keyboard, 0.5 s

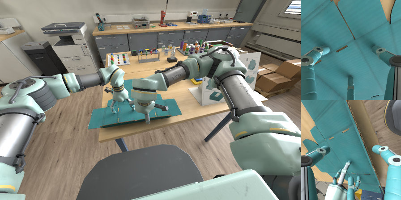R -31 417 332, -6 92 39, -72 23 -65, 111, tips 0 -62 147, 56 32 147, -55 32 147. L -170 496 419, 0 100 0, -18 0 98, 111, tips 0 63 147, 55 -32 146, -55 -32 146. Base. Head -11 46. Camera 513, 0 72 70, 100 0 0

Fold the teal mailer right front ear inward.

R> d69 r5 s18 k4 q8 l7 x1 L> x15
